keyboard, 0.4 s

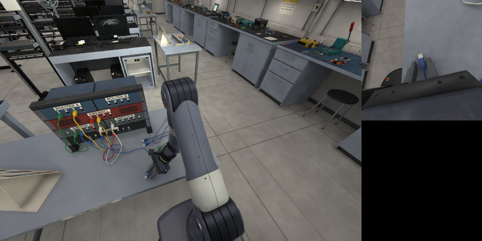R -163 733 326, -62 71 -33, -48 -1 88, 26. Base. Head -20 45. Camera 753, 0 71 71, 100 0 0

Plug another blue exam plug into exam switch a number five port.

> a1 x26
